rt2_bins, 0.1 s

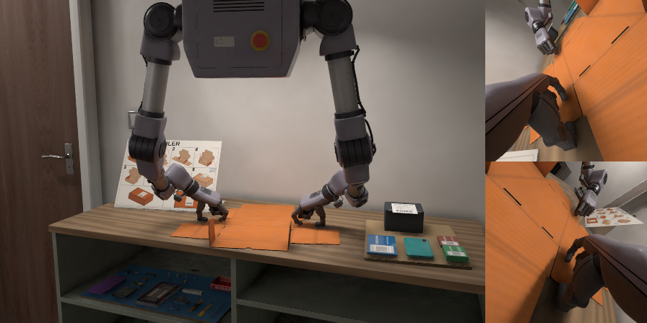R 370 -165 2, 29 9 -95, 10 99 12, 25, tips 15 18 108, 23 74 109, 5 43 74, -11 40 66, -27 37 59. L 376 176 2, 29 -9 -95, -7 99 -12, 25, tips 14 -18 108, 23 -73 109, 5 -43 74, -11 -40 66, -27 -38 59. Base. Camera -1231 -191 498, 97 16 -17, 16 -99 -1

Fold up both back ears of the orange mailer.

0 128 128 131 128 128 128 191 128 128 128 128 128 128 128 128 128 128 128 128 128 128 128 128 128 131 128 128 128 192 128 128 128 128 128 128 128 128 128 128 128 128 128 128 128 128 128 128
